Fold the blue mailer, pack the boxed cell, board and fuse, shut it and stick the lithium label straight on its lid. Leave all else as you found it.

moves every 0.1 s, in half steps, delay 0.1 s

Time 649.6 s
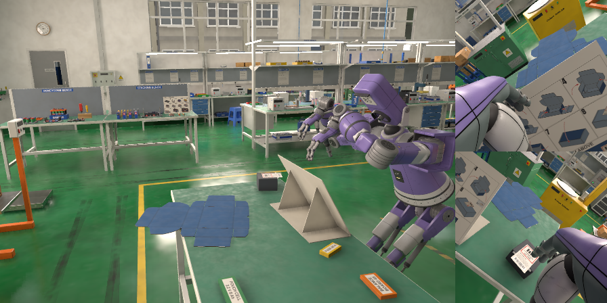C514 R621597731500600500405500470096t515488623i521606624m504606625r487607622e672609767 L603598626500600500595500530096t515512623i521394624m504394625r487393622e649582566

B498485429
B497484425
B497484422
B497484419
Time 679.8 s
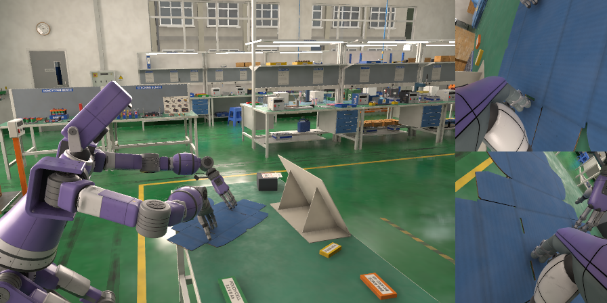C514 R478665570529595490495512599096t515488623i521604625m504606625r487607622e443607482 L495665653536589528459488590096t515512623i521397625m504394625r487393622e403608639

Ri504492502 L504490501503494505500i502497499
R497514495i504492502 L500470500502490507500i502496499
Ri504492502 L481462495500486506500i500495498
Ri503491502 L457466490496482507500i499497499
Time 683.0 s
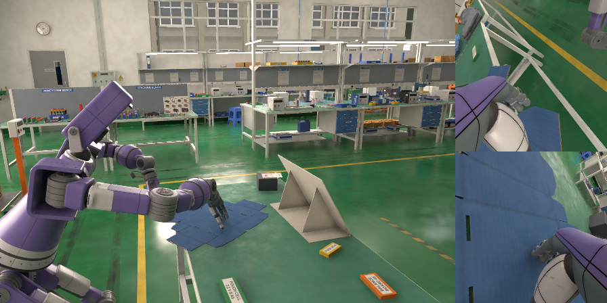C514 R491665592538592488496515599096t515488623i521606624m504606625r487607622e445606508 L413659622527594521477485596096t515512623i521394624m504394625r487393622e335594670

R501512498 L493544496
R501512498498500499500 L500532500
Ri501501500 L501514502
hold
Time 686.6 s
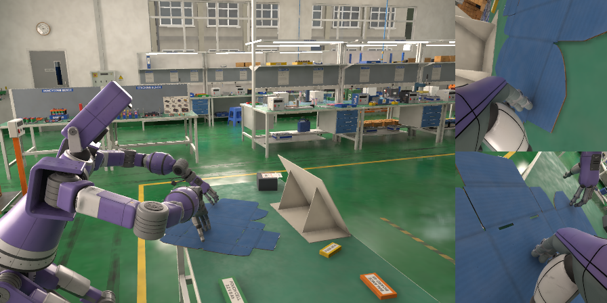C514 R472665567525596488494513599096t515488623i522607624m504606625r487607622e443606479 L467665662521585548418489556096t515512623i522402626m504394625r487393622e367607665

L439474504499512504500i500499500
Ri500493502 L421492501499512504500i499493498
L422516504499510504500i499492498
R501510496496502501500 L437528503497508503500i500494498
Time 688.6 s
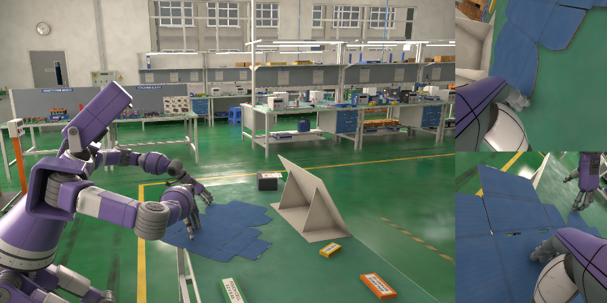C514 R460665570519597488493514599096t515488623i521599626m504606625r487607622e443607480 L460666663521585549418488556096t515512623i521395624m504394625r487393622e360606667

R495512496 L534508491503492503500
R489512501495500503500 L543508487503492503500i503494498
R486512505 L546510484504492501500
R486512505495500503500 L547510482504490501500
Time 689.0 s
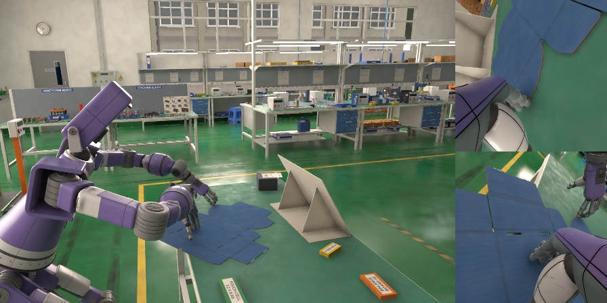C514 R459665570518598488493514599096t515488623i521598626m504606625r487607622e443608480 L467666660519584551415488552096t515512623i521394624m504394625r487393622e366608665

R492512506 L551508479504490501500
R498512508496498501500i502500500 L555508480504492501500
R499512510i502502499 L556508478504492501500i503498499
R499512510 L556508476503492503500e560504465
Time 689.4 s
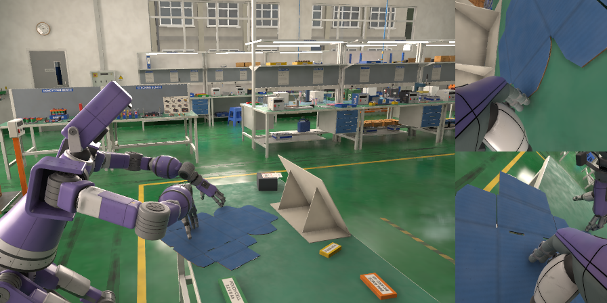C514 R458665572517598488493513599096t515488623i522595627m504606625r487607622e443608481 L477666656517583553412488546096t515512623i521392623m504394625r487393622e376611660

R503512513494500498500 L557508474503492503500i503498499e563502461
R508512517i501504499e506494522 L561510473504490501500i503498499e562504455
R510512517497500497500 L559510475504492501500i503499500
R512512516497500497500i500503500 L559510473503492503500
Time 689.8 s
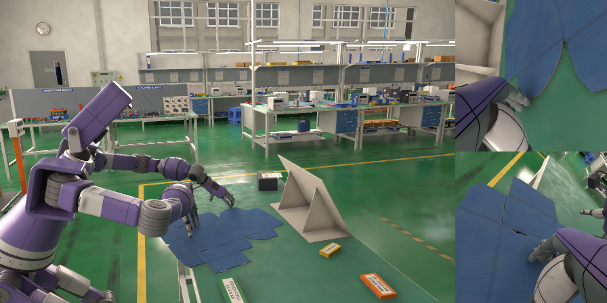C514 R458665576518598488493514599096t515488623i522596626m504606625r487607622e444607485 L489666651514582555409489540096t515512623i521394623m504394625r487393622e389612652

R514512518 L558510470505492504500i504498500
R514512518495500496500i499501500 L556510470506492502500
R511512513i499500500 L545510473504494501500
R508512508 L531510479501496502500
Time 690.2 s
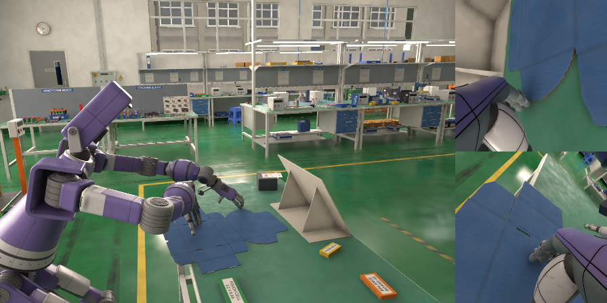C514 R461665580520597488493514599096t515488623i521596627m504606625r487607622e445607489 L501666645511581557407488534096t515512623i520395624m504394625r487393622e400612641

R507512504 L518510486i505497499
L506504493
Ri501502500 L498480499i505496499
L496456501501500502500
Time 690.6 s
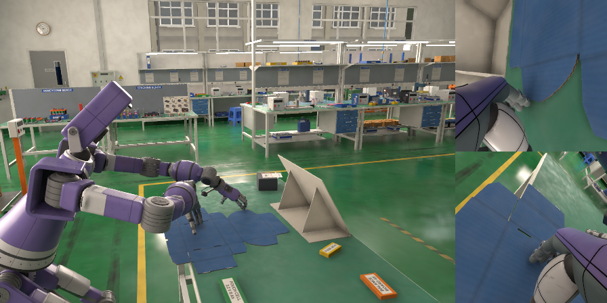C514 R462665581521597488493514599096t515488623i521595627m504606625r487607622e445607490 L503666644510581558406488533096t515512623i521394624m504394625r487393622e404612636

Ri500504499 L498460501
Ri500505499 Li497502501
Ri500505498
Ri500506498 Li497502501
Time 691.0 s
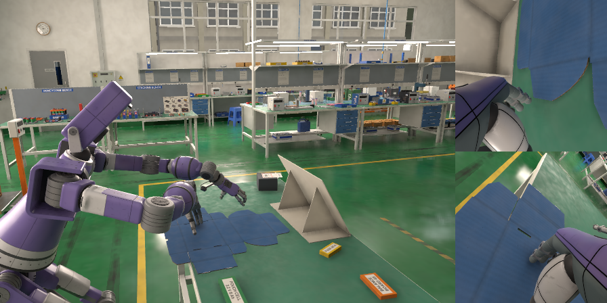C514 R462665581521597488493514599096t515488623i521595627m504606625r487607622e445607490 L503659644509581558406487533096t515512623i523393624m504394625r487393622e404609638

hold
R501512498496502499500
L502502501
Ri500504499
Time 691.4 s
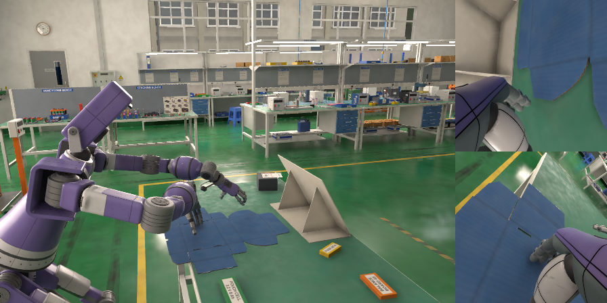C514 R462665581521597488493513599096t515488623i521597626m504606625r487607622e445607490 L503659644509581558406487533096t515512623i521395624m504394625r487393622e404609638

Ri500503500
L501504502
Ri500502500
Ri500501500 L502502501
Ri500502499 Lm500501500
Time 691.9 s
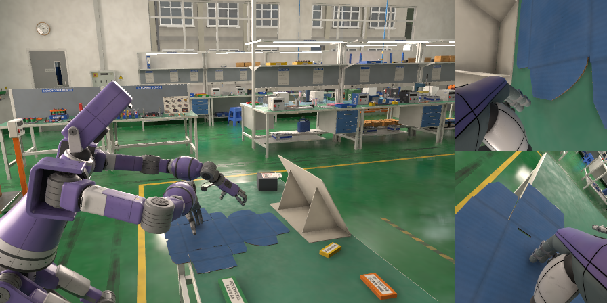C514 R462665581521597488493513599096t515488623i521596627m504606625r487607622e445607490 L503660644509581558406487533096t515512623i521395624m504394625r487393622e404609638

Li498499500m500515500r500508501
Li496499499m500547485r500538496
Ri500501501 Li495500499m501555465r502563471
Lm502540454r502552450
Lm502516466r503526455
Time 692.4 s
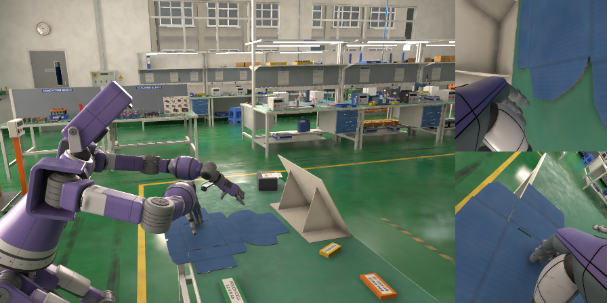C514 R462665581521597488493513599096t515488623i520596627m504606625r487607622e445608490 L503660644509581558406487533080t515512623i517395624m504440609r487436615e404609638

Ri501504498 Lr501504474
Ri501506498 Lm500501495
Ri501508497 Lr500499496
Ri501511496
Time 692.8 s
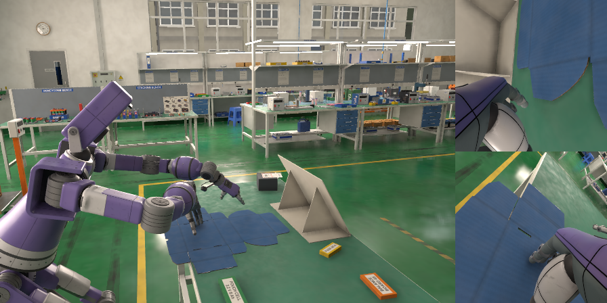C514 R462665581521597488493513599096t515488623i521595627m504606625r487607622e445608490 L503660644509581558406487533072t515512623i516395623m506456575r490460568e404609638

R501506496496498501500i501513496 Lt500497501i499509502
R505488489500492508500i501514495 L499490502496504499500t500492501i499515501
R512470478504486516500i501512495 L499480502492510498500t500489501i500517495
R523476463507482519500i500505498 L494476498491512495500t500488500i500514489
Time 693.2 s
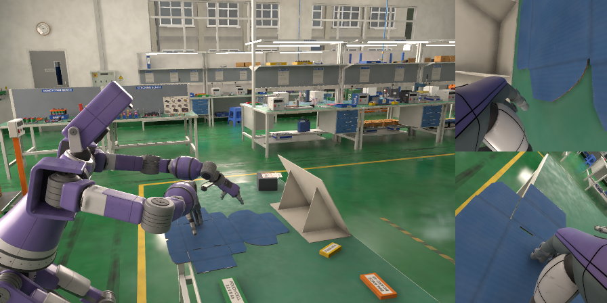C514 R462664580519598489490513599096t515488623i521604625m504606625r487607622e445607489 L503659644510581557407488534064t515509624i515404625m506456575r490460566e403609638

R529496446509480519500i500501500 L490482491491512495500t500490497i501512484
R533510439511482520500 L489494489491512495500t500489491i500504492
R533512441509482519500 L491500489491512495500t500488483i500503494
R521520460505488512500 L488504491490512497500t501489489i500502498
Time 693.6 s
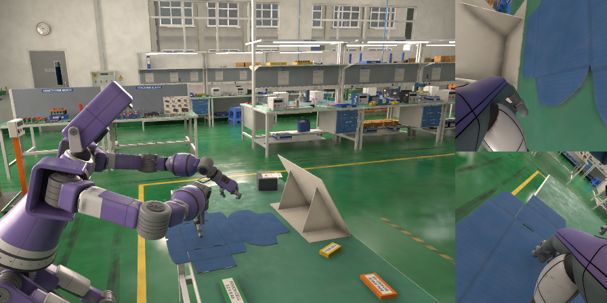C514 R467662570506600498476504597096t515488623i521606624m504606625r487607622e443609482 L501655642518584550410494543039t516493621i516421610m506456575r490460566e399609643

R506526487501496504500 L486504490490512497500t500491502i502510495m501500497r500500498
R501532498 L485506488491512495500t499502501i500500499m500500499r500500499
R501528502e500508508 L485508486491512495500t500501495
R508520502e502500509 L484510483490512497500t500502493r500500501
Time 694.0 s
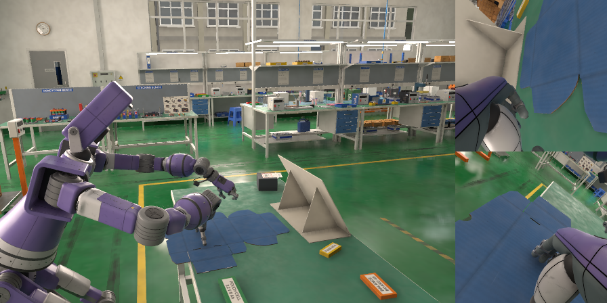C514 R470667565500600500470500595096t515488623i521606624m504606625r487607622e442612481 L499656639525587543414499551026t516482614i517427606m506456573r490460565e395610647

R515518504 L485512486490510497500m500500501
R523516506m498501501 L485512486491510495500
R523516506 L485514486491512495500
R514516502m497500502 L486512484492512498500e480502513
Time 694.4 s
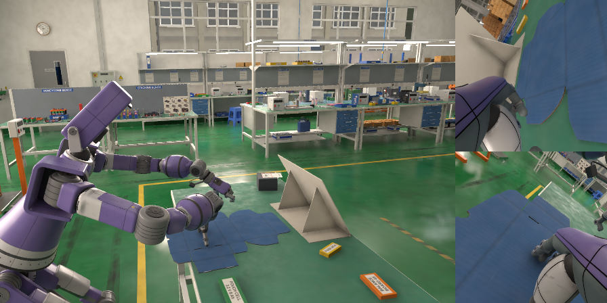C514 R473667566500600502470498595096t516487623i521606624m506607624r487607622e442612483 L495658635531589534419506558030t516484607i516423607m506456574r490460566e390613650

Rt498501500 L485512486492512498500
Rt497501500m496499502 L489510489493510496500
R504516499 L492508492494506498500
Rm496498501
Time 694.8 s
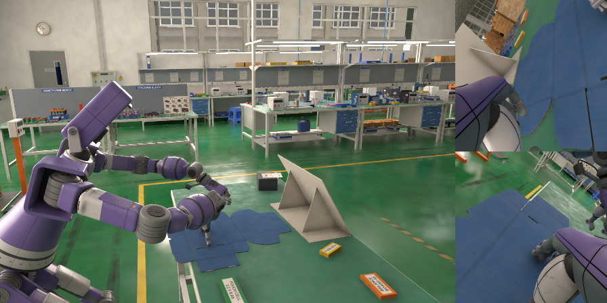C514 R474667566499600502470498595096t517488623i521606624m506608625r487607622e442612484 L492660632536589527424511564030t516484607i516423607m506456574r490460566e386614653

Rt497501500m496497501
Rm495497501
Rm495496502
hold
hold
Rm496495501
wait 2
Rt499502500m496495502
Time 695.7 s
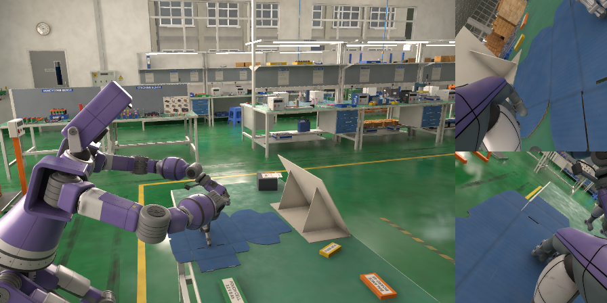C514 R474667567499600503469497595096t514487623i521606624m504608625r487607622e442612485 L492661631536590525425512565030t516484607i516423607m506456574r490460566e386614653

Rt499503500
Rm497494502
Rt500504501
Rt501504501m497493502
Rt501505501
hold
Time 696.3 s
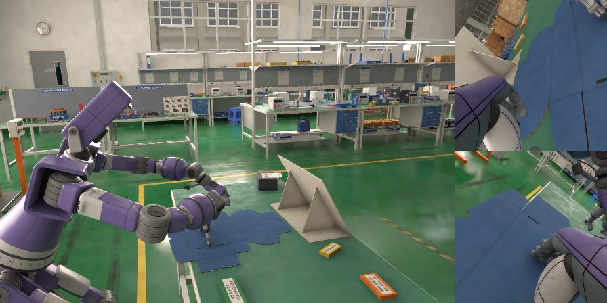C514 R474667566499600503469497595096t514489622i521606624m504608625r487607622e442612485 L492661631536590525425512565030t516484607i516423607m506456574r490460566e386614653

R502518499t501503501m497492502 L499510502498500501500
R502524499 L489534503490500506500
R502528499 L484552504487500511500
L491548504490500508500
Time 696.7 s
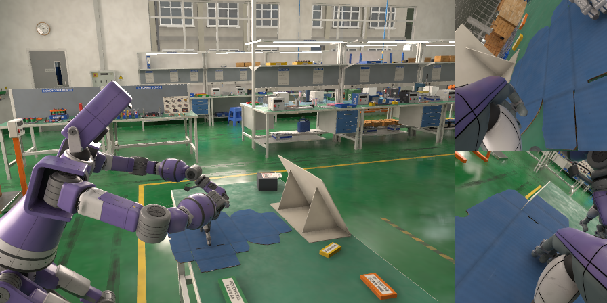C514 R474667567500600503470497595096t515489623i521606624m503606625r487607622e442612485 L489665631533592521425513564030t516484607i516423607m506456574r490460566e385615653

Rm498494502 L499536498
L502520492
Rm499494502 L504508487
L504506485
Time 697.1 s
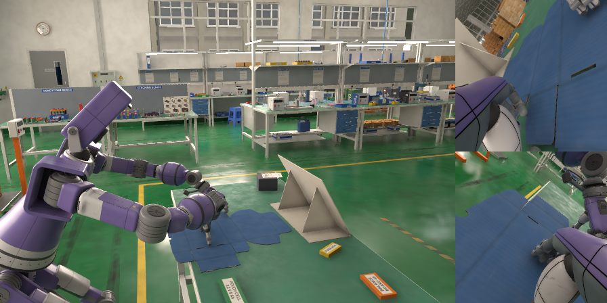C514 R474667567500600503470497595096t515489623i521606624m503606625r487607622e442612485 L489671630532593518424513564030t515484607i516423607m506456574r490460566e385618652

L504506487
Lt502499499
Rm499494503 L504506493
hold
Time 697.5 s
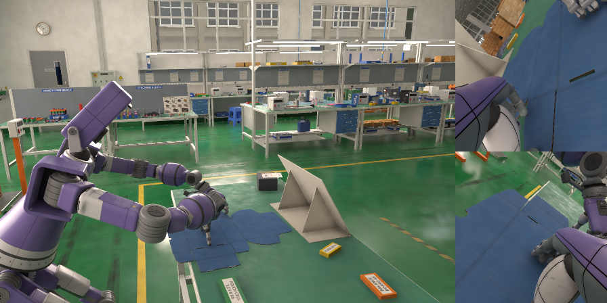C514 R475667567500600503470497595096t516489623i521606624m503606625r487607622e442612485 L489671629532593518424513564030t513485607i516423607m506456574r490460566e385618651

Lt504498499
Rt499503500 Lt505498499
hold
Rm499495502 L504504493500500500500t506499499
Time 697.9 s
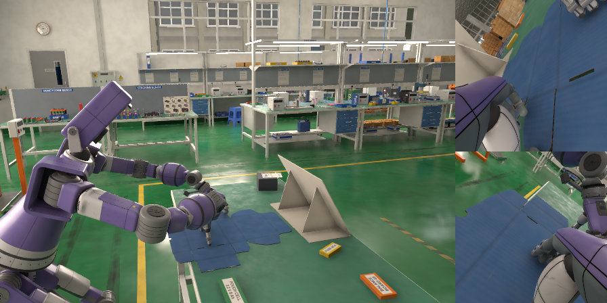C514 R475667567500600503470497595096t516489623i521606624m504606626r487607622e442613485 L489671629532593519424513564030t514484607i516423607m506456574r490460566e386618651

Rt499504501
Rt499503501 Lt506499499
hold
Lt506499499
Rt498504501
hold
L503502490498500499500
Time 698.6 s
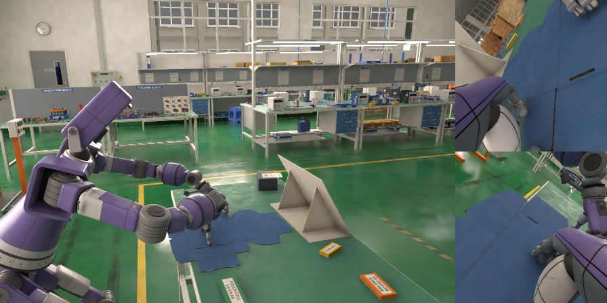C514 R475667567500600503470497595096t516489623i521606624m504606626r487607622e442613485 L489671629532593519425513565029t515484607i516423607m506456574r490460566e386618651

Rm499496501 L503492490497502497500
L503480490495502495500
L502472486493502494500
L503470482492504492500
